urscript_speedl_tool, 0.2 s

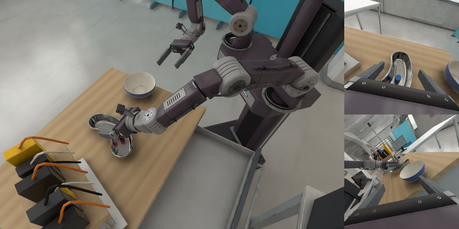R -1 638 773, -56 24 -79, -70 38 61, 110. L -219 680 459, -70 61 38, 48 0 88, 110. Camera 1584, 2 80 60, 100 -3 0

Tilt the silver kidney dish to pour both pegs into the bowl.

speedl(in_tool([0.000, 0.000, 0.000, 0.00, 0.00, 0.00]), a=5) # right
rq_move(0) # right
speedl(in_tool([-0.030, -0.005, 0.122, -0.04, 0.00, 0.03]), a=5) # left
rq_move(0) # left
